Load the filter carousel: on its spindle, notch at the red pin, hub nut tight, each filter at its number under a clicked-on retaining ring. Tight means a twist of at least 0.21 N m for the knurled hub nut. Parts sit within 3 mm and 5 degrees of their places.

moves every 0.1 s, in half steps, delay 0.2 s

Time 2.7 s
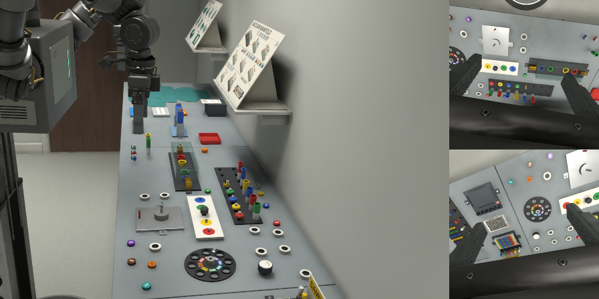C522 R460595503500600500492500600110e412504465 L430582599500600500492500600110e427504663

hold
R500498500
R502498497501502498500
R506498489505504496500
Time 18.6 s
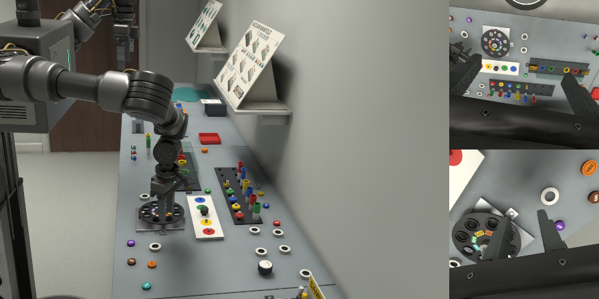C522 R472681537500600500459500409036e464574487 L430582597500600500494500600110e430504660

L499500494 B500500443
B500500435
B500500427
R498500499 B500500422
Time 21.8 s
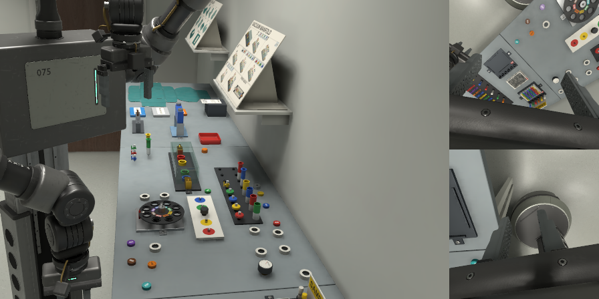C522 R437681434500600500406500467036e397574406 L451582506500600500568500573110e496504552

R507504498500498500500 B500500532
B500500537
B500500543
R498496503 B500500549
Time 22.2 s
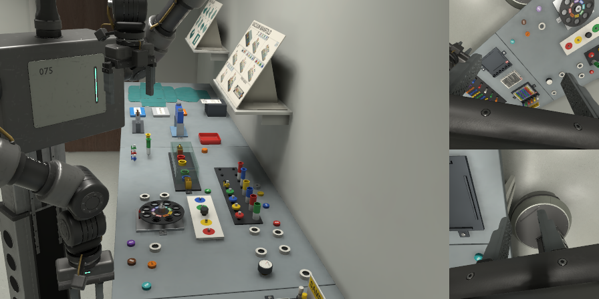C522 R446681439500600500409500458036e411574408 L454582512500600500562500579110e495504563

R499496504 B500500555
B500500561
L503500502 B500500565
B500500568
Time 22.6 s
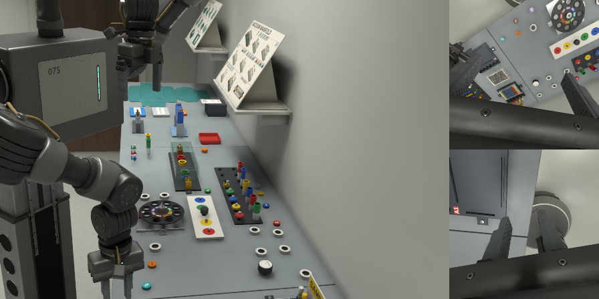C522 R461680450500600500416500445036e433574414 L458582523500600500550500587110e492504580

B500500573
B500500577
R499500502 B500500581
R500500503 B500500583
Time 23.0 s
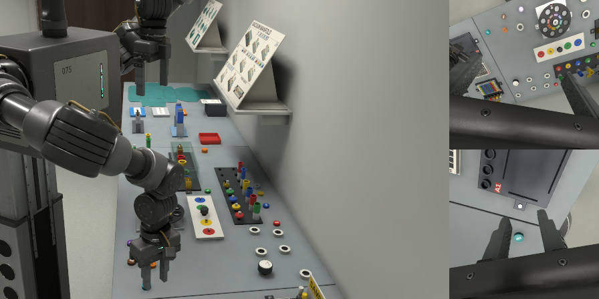C522 R480681467500600500429500430036e460574427 L463582538500600500531500595110e483504601

B500500584
B500500587
B500500589
B500500588
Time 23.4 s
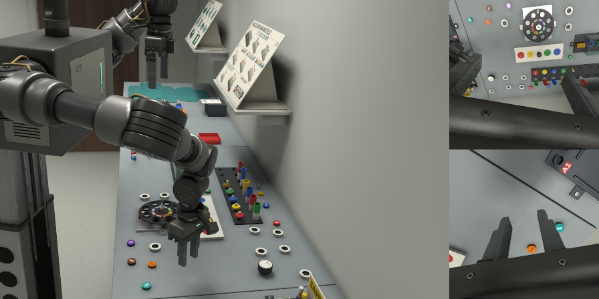C522 R497681493500600500448500415036e488574449 L464582557500600500507500600110e468504624

B500500589
B500500589
B500500588
B500500588
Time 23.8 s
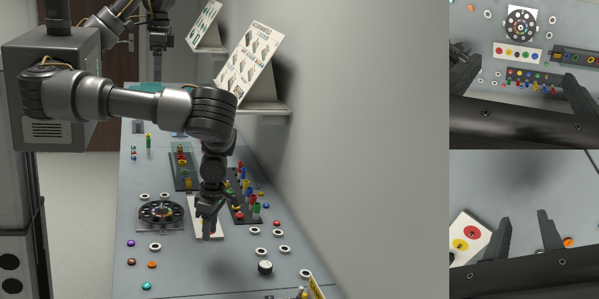C522 R508681524500600500472500404036e510574479 L459582577500600500482500598110e446504643

B500500587
B500500583
B500500580
B500500577
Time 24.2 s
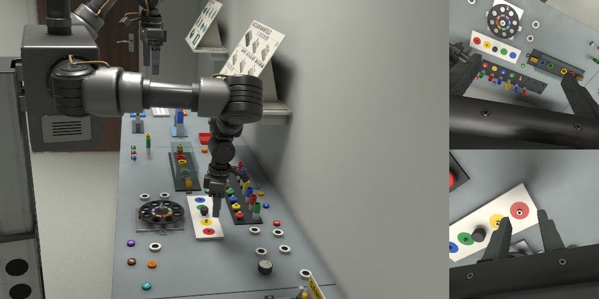C522 R511681551500600500493500400036e521574504 L451582593500600500460500592110e427504653

B500500575
B500500570
L500500500 B500500566
B500500560
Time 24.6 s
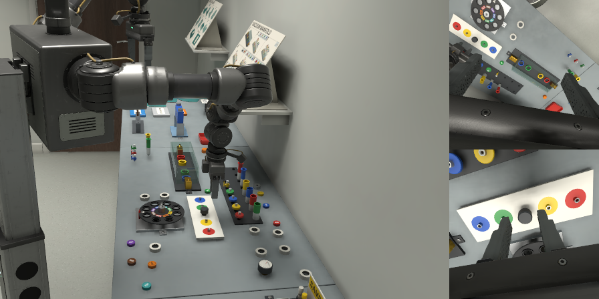C522 R507681580500600500516500401036e528574536 L440582607500600500441500581110e403504660

R501500498 B500500556
B500500551
B500500544
R500500497 B500500538
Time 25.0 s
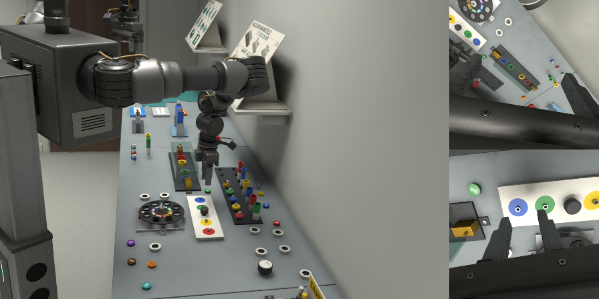C522 R499681603500600500535500406036e528574567 L427582617500600500426500567110e379504661

L501500498 B500500533
B500500527
L501500498 B500500519
R501500498 B500500513
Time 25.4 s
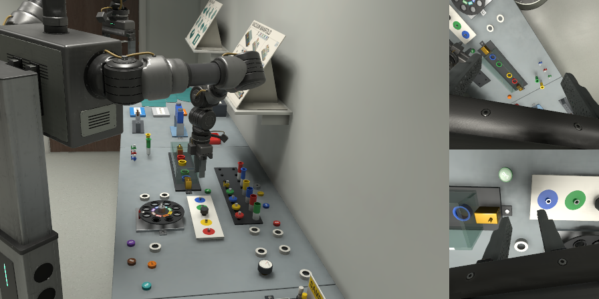C522 R493681615500600500545500411036e525574581 L420582621500600500419500559110e368504660

hold
hold
hold
R502500501501496498506 B500500500
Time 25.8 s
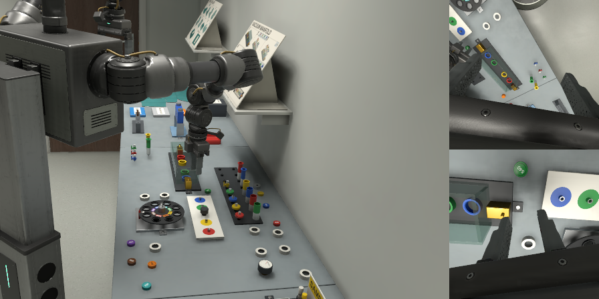C522 R490681619500600500548500412036e525574584 L418582622500600500417500556110e366504660

R504498505504490495500
R508496509506482492500
R516494509506476489500e504502495
R528492506510470487500e514506485
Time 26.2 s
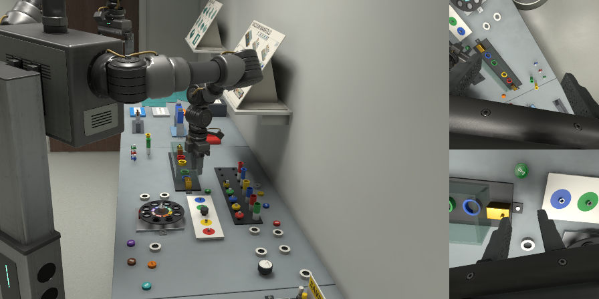C522 R491681619502600502552500414042e524573584 L418582622500600500417500556110e366504660

R540492500512468484500e520504473
R556490489516468482500e530494460
R566490482519470481500e540496440
R575494476520472483500e552514409
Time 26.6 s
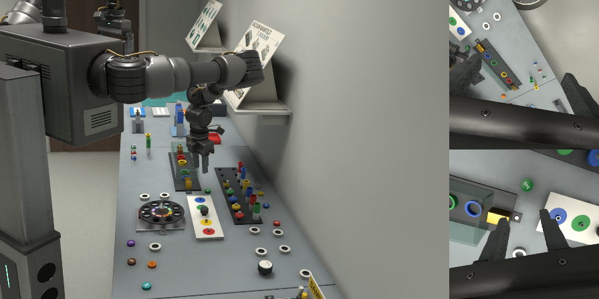C522 R496679620509599508567500425042e527574581 L418582622500600500417500556110e366504660

R579496477522472484500e553524388
R581504478524470485500
R584506485524470485500
R584504490521468488500
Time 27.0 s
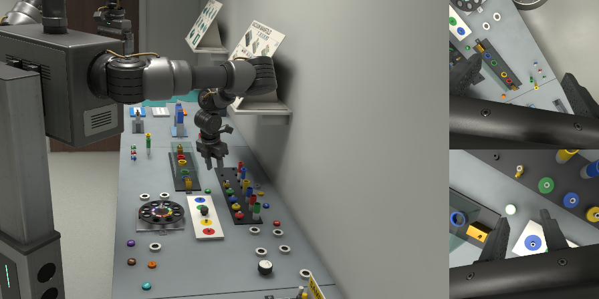C522 R511678616518595525581500441042e536576565 L418582622500600500417500556110e366504660

R587498497520468490500e521526374
R590490502519466491500e513520385
R590486507516464495500
R584490517514460498500
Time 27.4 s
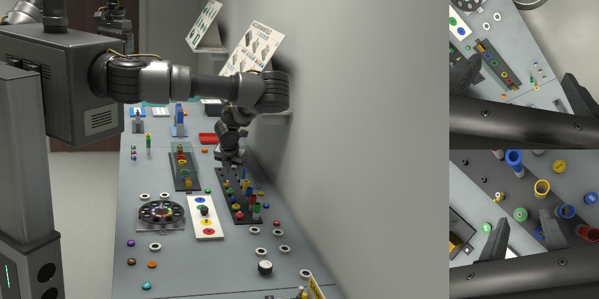C522 R530679614518588544593500462042e543582534 L418582622500600500417500556110e366504660

R570502530511460498500
R555516543508460499500
R540528554506460499500
R525542563503460500500
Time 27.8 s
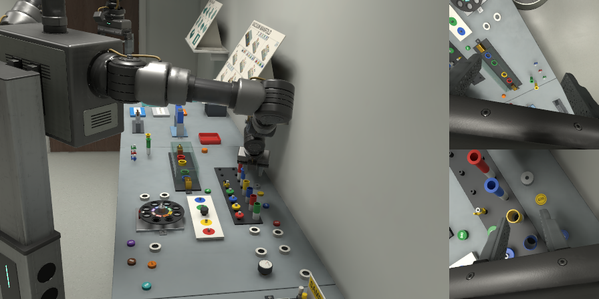C522 R545677617508584554599500485042e543582528 L418582622500600500417500556110e366504660

R514552568501462498500
R504558568500466500500
R498556563500470500500
R494544548500478500500
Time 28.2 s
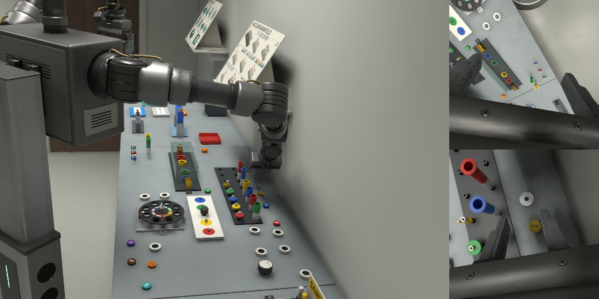C522 R552687631490582556599500517042e539591548 L418582622500600500417500556110e366504660

R495530534500486497500
R499518519500492497500
R497510510
R500504503500498500500
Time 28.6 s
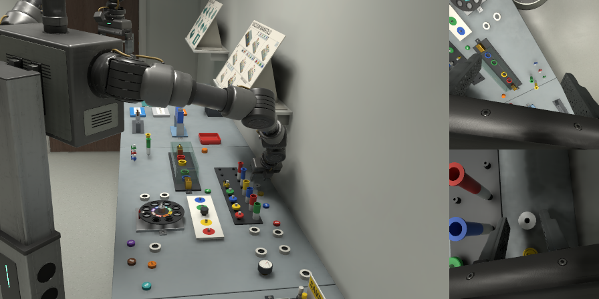C522 R551695640482582554595500531042e534598560 L418582622500600500417500556110e366504660

hold
hold
hold
R500516500
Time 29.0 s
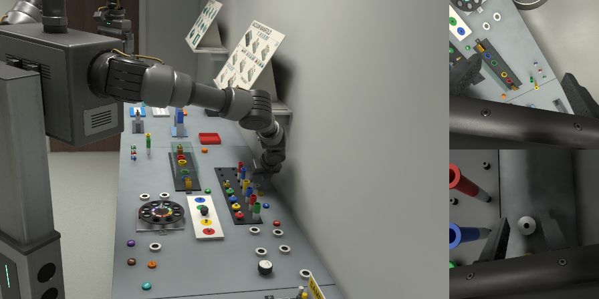C522 R551696641481582553595500533042e534599561 L418582622500600500417500556110e366504660

R498532499
R498534499
R501522498
R500510500
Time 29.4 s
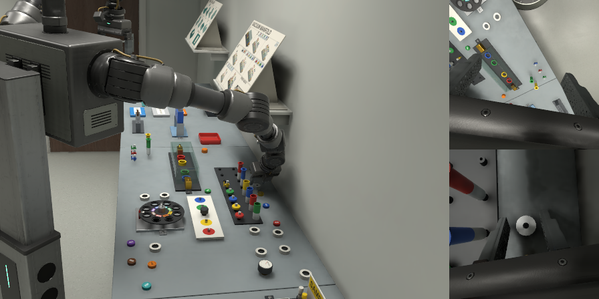C522 R550701640482583553595500533042e532603562 L418582622500600500417500556110e366504660

R498504499
hold
R500500500500500500477
hold
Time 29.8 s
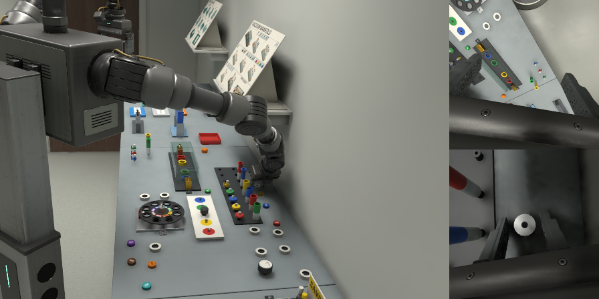C522 R550702640482582553595500533042e531604563 L418582622500600500417500556110e366504660

hold
hold
hold
hold
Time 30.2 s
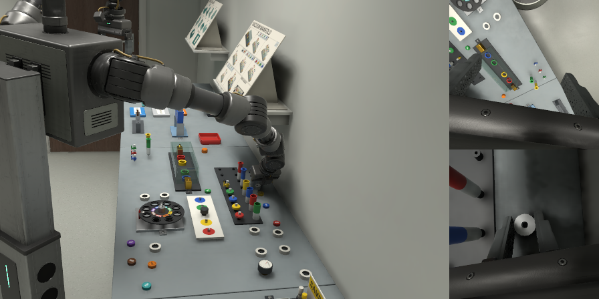C522 R551702640481583553595500533027e531604563 L418582622500600500417500556110e366504660

R500500500500500500491
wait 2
R500486497500502500500
R500470493500504500500
R501452478504508501500
R499442462506514502500
R498428446508520503500
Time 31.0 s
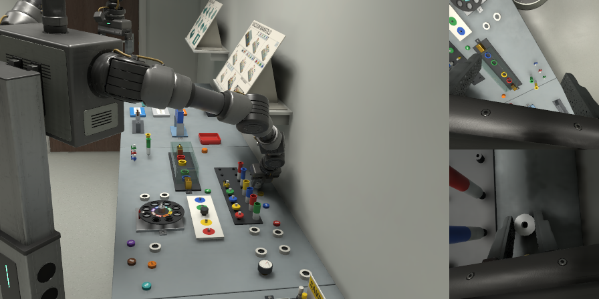C522 R551699640483582554595500531027e535599558 L418582622500600500417500556110e366504660

R491420438508522503500e536440395
R470426436508518503500e526444397
R444442444504512501500
R417468461500502500500
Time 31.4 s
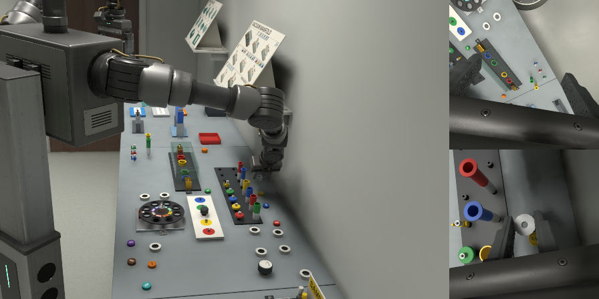C522 R550686630489580559598500519027e541590542 L418582622500600500417500556110e366504660

R399492478497494500500
R391508489494490501500
R392512495494490501500
R401506496493492500500
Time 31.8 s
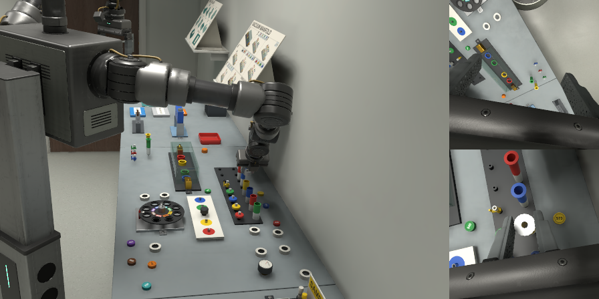C522 R535679621491579561599500515027e543585530 L418582622500600500417500556110e366504660

R415498494494492498500e498500526
R440494498496494499500e498494526
R459496502497496500500
R479498505
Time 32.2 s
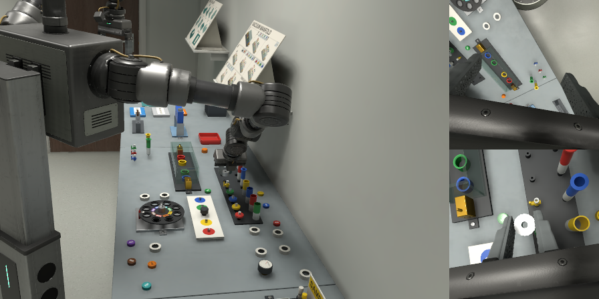C522 R514680620488582556598499522027e542585535 L418582622500600500417500556110e366504660

hold
hold
hold
hold
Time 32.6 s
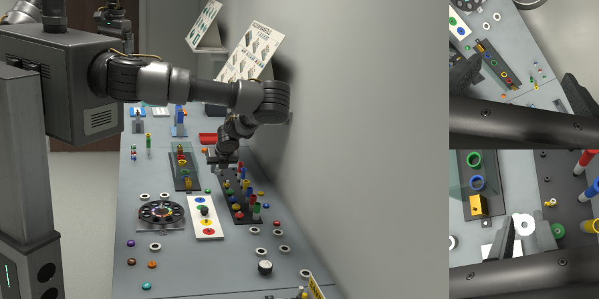C522 R510679621487582555597500522027e542585536 L418582622500600500417500556110e366504660

B498500497
B494500487
B487500472
R500498493 B481501457
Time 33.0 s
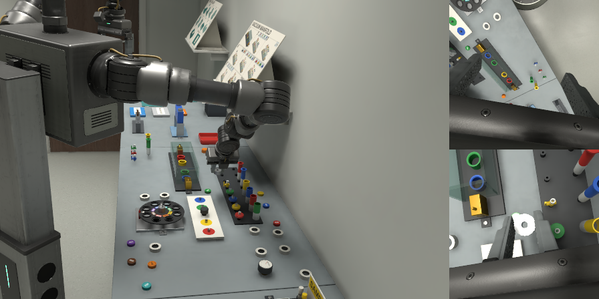C522 R510679620487582555597500522027e542585536 L418582622500600500417500556110e366504660

R500498490 L500498490 B474501444
R500498490 B470502434
L499498492 B466502428
B465502424
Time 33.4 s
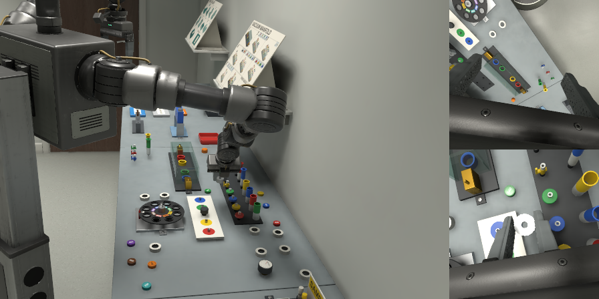C522 R513680596495582557600500509027e531585502 L422582610500600500426500567110e377504653

R497498500 B464503423
R497498500498502499500 B465502425
B467502432
R499500502500500500500 B471502441
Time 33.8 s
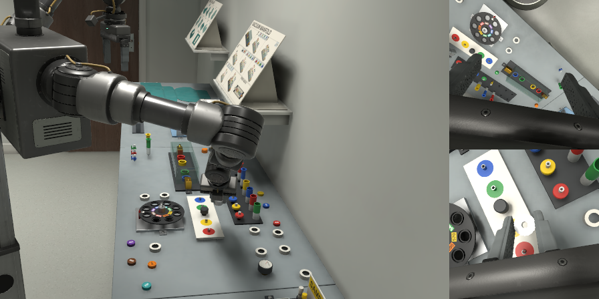C522 R511679554508582556599500486027e507585459 L425582588500600500442500582110e391504640

R500500503 B477501449
R501500506 B483501465
L503502510 B489501478
hold
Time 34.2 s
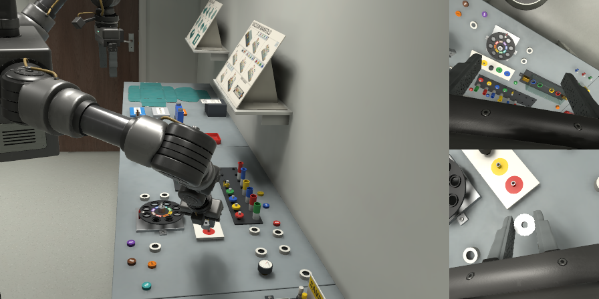C522 R503679527516582555596500471027e490585438 L423581573500600500455500589110e397504632

R502500507
hold
hold
hold
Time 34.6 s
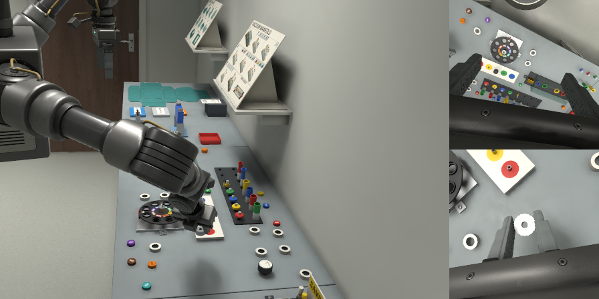C522 R500679521518582554595500468027e484585432 L422582570500600500459500591110e398504630

hold
hold
hold
hold
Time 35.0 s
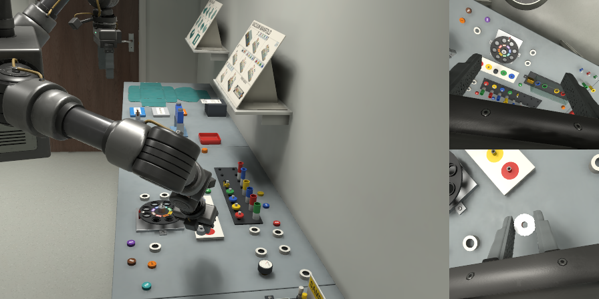C522 R501679521518582554595500468027e484585433 L422582570500600500459500591110e398504630

R491500516 B500500500
R476500532
R460502555
R449504572
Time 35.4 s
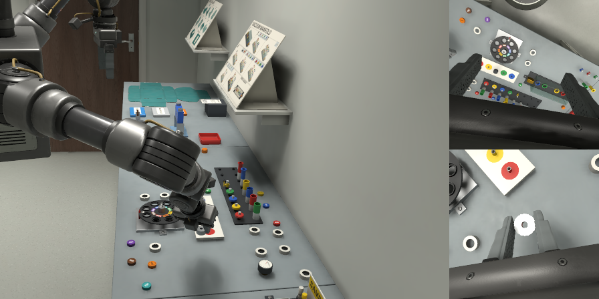C522 R500679522518582554595500468027e484585433 L423582571500600500459500591110e398504630

R443504584
R440504588e526514589
R440504588
R440502588
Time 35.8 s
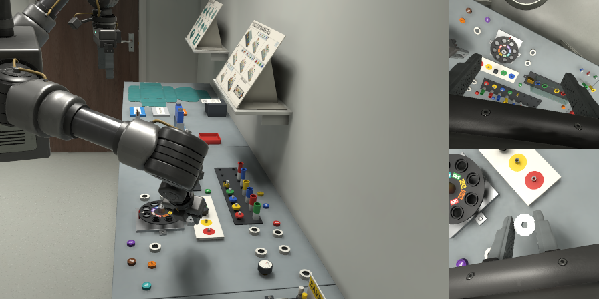C522 R489680538518582554595500468027e490590450 L423582570500600500459500591110e398504630

R439504586
R439502586
R440506585e498518610
R445506581e494514605
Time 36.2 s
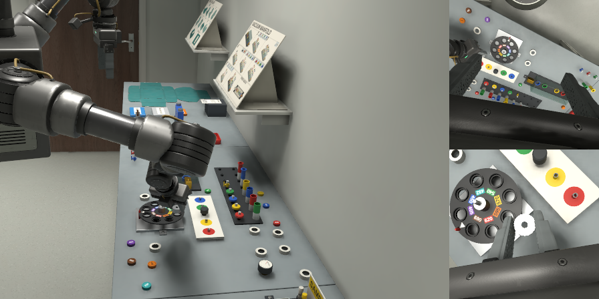C522 R477681556518582554595500468027e492594471 L423582570500600500459500591110e398504630

R456512562e491514583
R472512541
R484508518
hold
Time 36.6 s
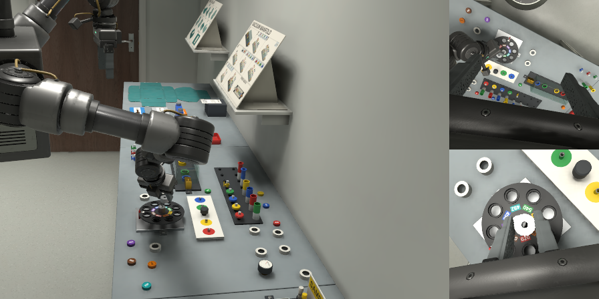C522 R468682569518582554595500468027e491596486 L423582571500600500459500591110e398504630

hold
R501500498
hold
R500504500
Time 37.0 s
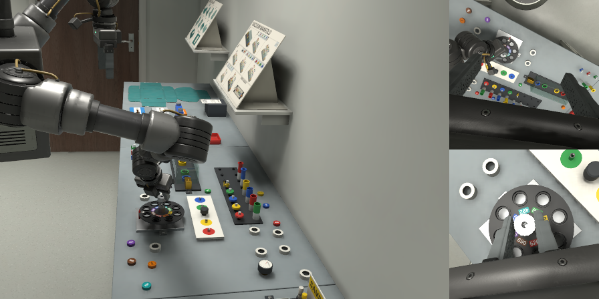C522 R466683572518582554595500468027e490597489 L423582570500600500459500591110e398504630

R501508498
R501512496
R500512497
R501512498
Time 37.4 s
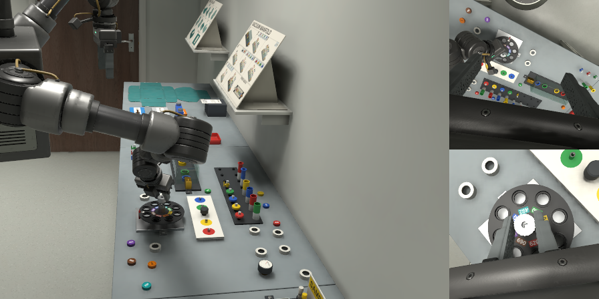C522 R466685572518582554595500468027e490599488 L422582571500600500459500591110e398504630

R500514500
R500514500
R500510500
R501506498
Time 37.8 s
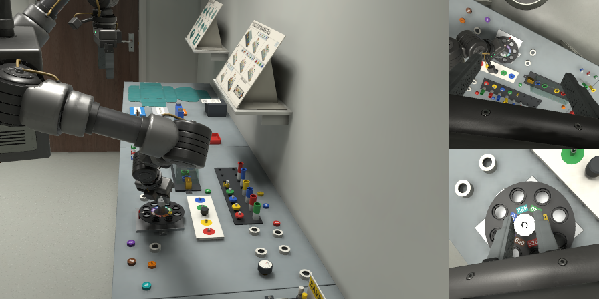C522 R466687571518582554595500468027e489601488 L422582571500600500459500591110e398504630

hold
hold
R503502500500500500512
hold
hold
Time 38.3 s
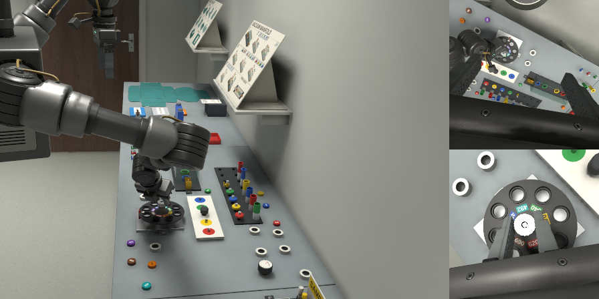C522 R466688571518582554595500468027e489601488 L422582571500600500459500591110e398504630

R500502500
R499500502499500502500
R497500500488500503500
R499500502477500508500
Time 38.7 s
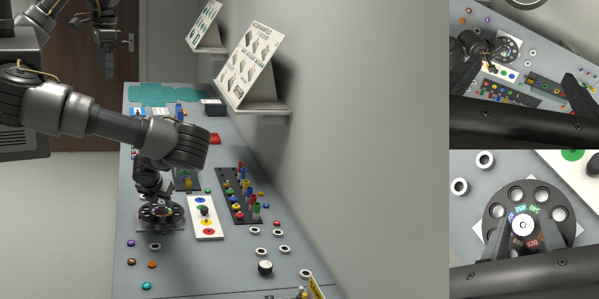C522 R466689571518583553595500468039e489601488 L423582570500600500459500591110e398504630

R499500502467500511500
R500502500466500512500
R500502500467500511500
R500502497467500511500
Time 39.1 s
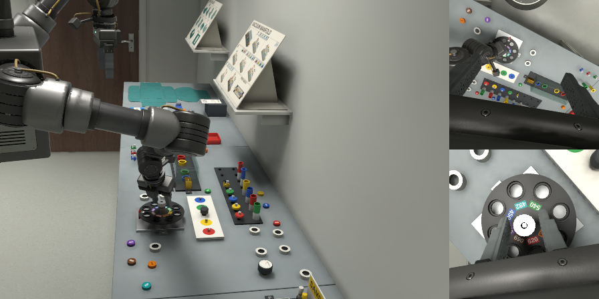C522 R466689572512592537595500468039e488595500 L423582571500600500459500591110e398504630

R499502494467500511500
R498502493467500511500
R498502493467500511500
R498502493468500509500
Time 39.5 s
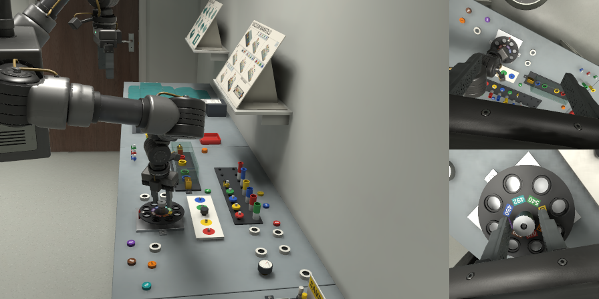C522 R466690571505599515595501468039e485591512 L423582570500600500459500591110e398504630

R498500496479500505500
hold
hold
hold
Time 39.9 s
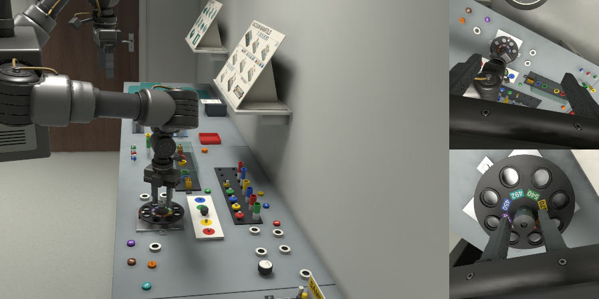C522 R465690570501600500595500468039e481589520 L422582571500600500459500591110e398504630

hold
R498502499500500500497
R497500500499496502497
R498500499500478500500
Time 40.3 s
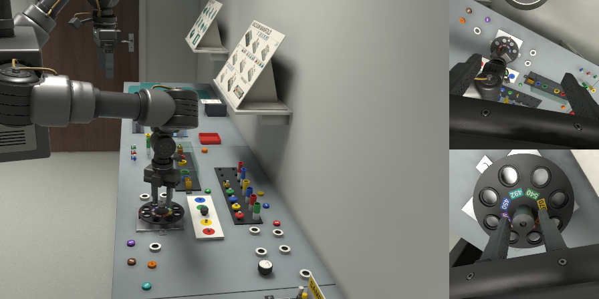C522 R466690570501600500595500468039e481589520 L423582570500600500459500591110e398504630

R500500500500452500500
R498500499500424500500
R499498502500402500500e494466518
R500498500500392500500
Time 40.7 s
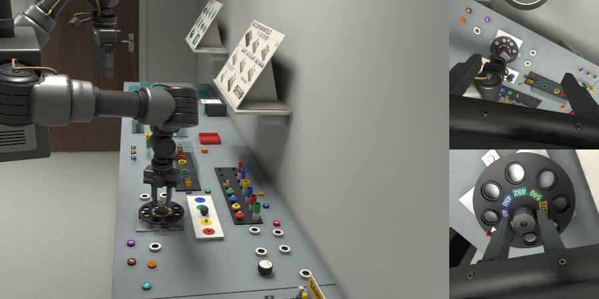C522 R465690570500600500600500498036e481587521 L423582570500600500459500591110e398504630

R500500500500390500500
R500500500500390500500e498490506
R500500500500390500500
R500500500500388500500e500502500
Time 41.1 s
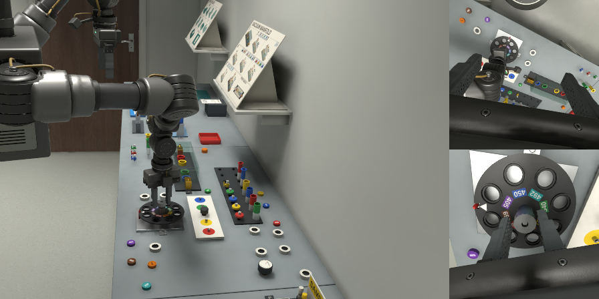C522 R465690570500600500574500568036e480582524 L422582571500600500459500591110e398504630

R500498500500392500500
R498500499500410500500
R500500500500432500500
R500500500500460500500
